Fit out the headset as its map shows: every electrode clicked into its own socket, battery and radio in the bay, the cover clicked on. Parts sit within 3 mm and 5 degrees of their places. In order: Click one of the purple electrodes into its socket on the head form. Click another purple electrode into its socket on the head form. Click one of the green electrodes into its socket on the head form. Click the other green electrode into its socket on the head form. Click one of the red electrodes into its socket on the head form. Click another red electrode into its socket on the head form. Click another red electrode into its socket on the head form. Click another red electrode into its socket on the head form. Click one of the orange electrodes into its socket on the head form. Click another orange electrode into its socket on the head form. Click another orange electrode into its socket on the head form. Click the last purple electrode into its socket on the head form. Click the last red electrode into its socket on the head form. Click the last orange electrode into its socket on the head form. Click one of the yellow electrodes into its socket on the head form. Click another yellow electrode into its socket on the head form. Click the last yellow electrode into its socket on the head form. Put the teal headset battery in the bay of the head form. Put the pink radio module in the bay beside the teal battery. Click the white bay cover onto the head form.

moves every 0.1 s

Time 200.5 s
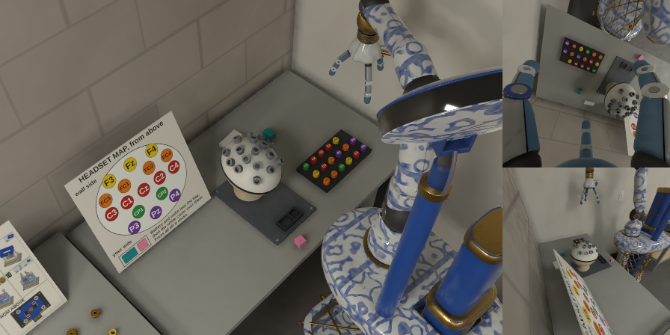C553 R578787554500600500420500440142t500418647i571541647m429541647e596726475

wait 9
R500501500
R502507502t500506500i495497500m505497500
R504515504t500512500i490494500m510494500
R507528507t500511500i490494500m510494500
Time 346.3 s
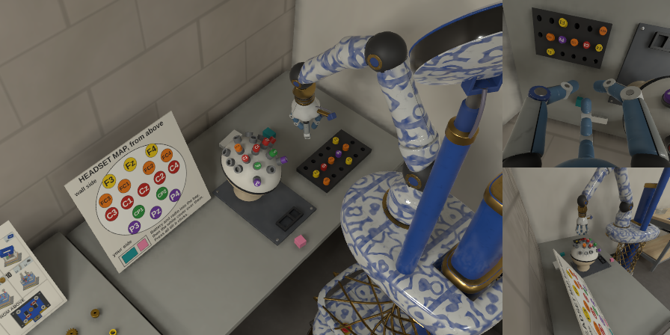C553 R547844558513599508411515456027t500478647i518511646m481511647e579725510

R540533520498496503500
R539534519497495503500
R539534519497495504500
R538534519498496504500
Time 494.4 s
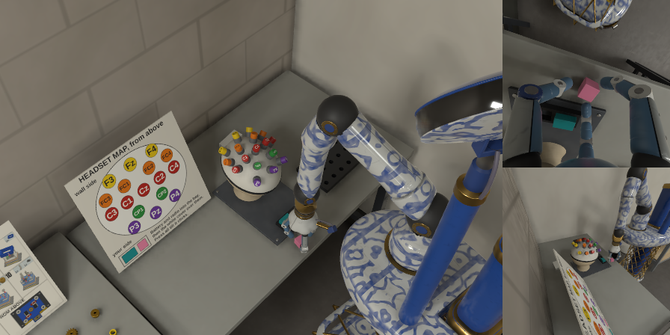C553 R538888484500600501417500444049t500468646i528516646m472516647e550745479

hold
hold
hold
Rt500505500i496497500m505497500
R500500500500501500500t500511500i491495500m510494500
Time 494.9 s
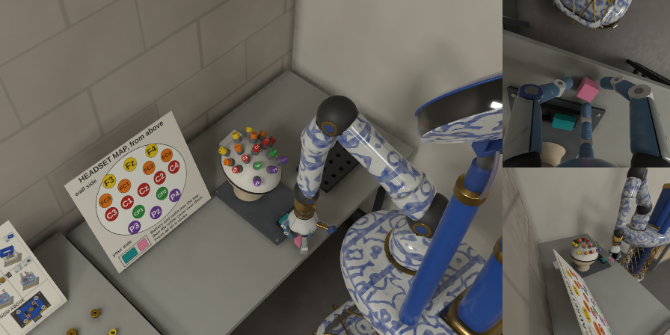C553 R537888483500600501417500444047t500469646i527516646m473516647e550745479

R500500500500502500500t500512500i490494500m510494500
R500500500500502500500t500512500i490494500m511494500
Rt500500499i499500500m502499499
R500500500500501500500t500502497i493497496m508496495
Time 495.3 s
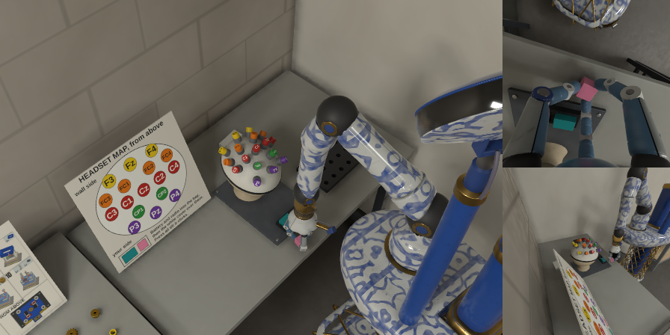C553 R537888483500600501416500446027t500481647i521511647m480511648e550745479

Rt500508495i486493492m515492491
R500500500500499500500t500512495i481490490m519490490
Rt500511495i482492491m518492491
R501498500500499500500
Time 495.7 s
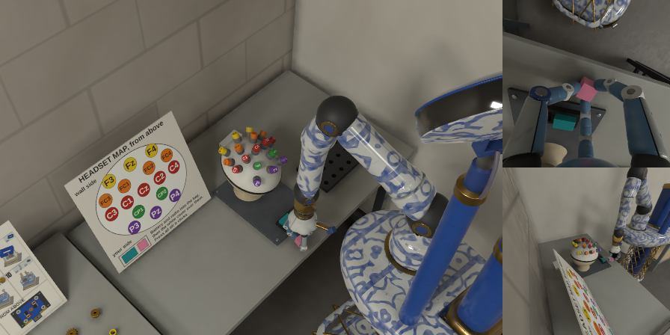C553 R537888483500600501416500446025t500482645i520510646m481509646e550745479

R500492500500499500500
R500484501500499500500
R499476509499497500500
R498472520499495500500
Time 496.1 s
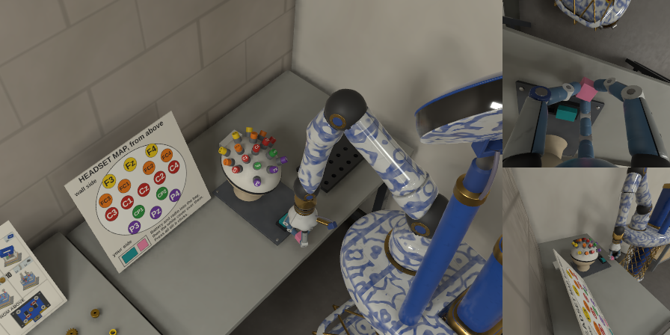C553 R537881485500600500417500444025t500482644i520510646m481509646e556740481

R497479536499491500500
R495489546499488500500
R494501545499490500500
R494510537500492500500
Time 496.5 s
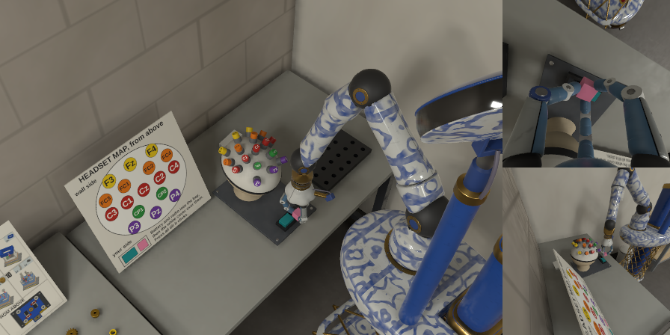C553 R536876503500600499426500432025t500482644i520510646m481509646e570740496

R496513521500495500500
R498512508
R500507501
R500502500
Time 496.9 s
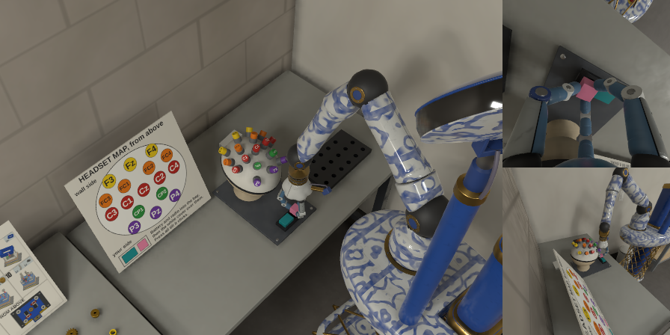C553 R535880508501600499429500429025t500482644i520510646m481509646e570746501

R500500500
Rm518493491
hold
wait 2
R500500500499499501500
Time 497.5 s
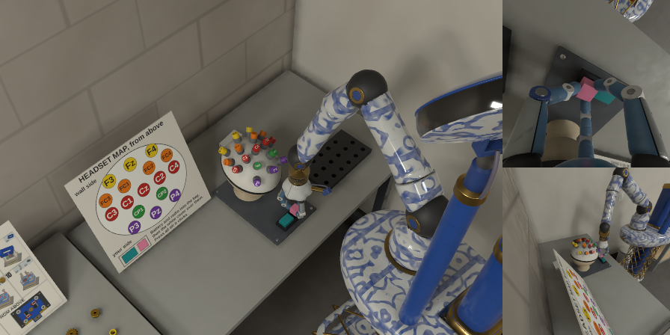C553 R535880508500600499429500429025t500482644i520510646m482509646e570746501

R499501501498498501500
R499503502498499501500
R499504501
R500505500i482493491
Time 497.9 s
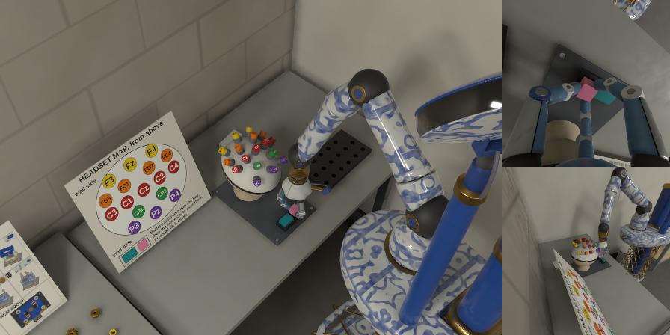C553 R534882509499600497430497428025t500482644i520510646m482509646e571747503

R500505500
R500505500
R500505500
R500505500
